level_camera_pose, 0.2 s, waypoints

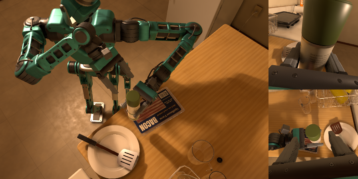R -51 617 366, 54 71 -45, -64 0 -77, 75. L -25 768 322, -66 18 -73, -75 0 67, 56. Camera 1866, -1 88 48, 100 1 0
R487654341554571455436500423075 L494692331434518427425500567056

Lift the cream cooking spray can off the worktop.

R490658339 L494692331434518427425500567046
